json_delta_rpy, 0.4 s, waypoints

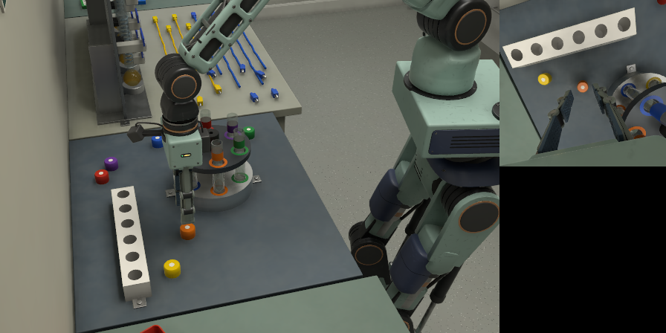R 568 204 81, 3 1 -100, 24 -97 0, 47. Camera 463 1125 853, -2 -80 -59, -100 3 -1

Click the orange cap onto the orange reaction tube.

{"arm": {"position": {"x": -1.4, "y": 0.9, "z": -47.3}, "rotation": {"roll": -0.2, "pitch": 1.8, "yaw": -0.6}}}
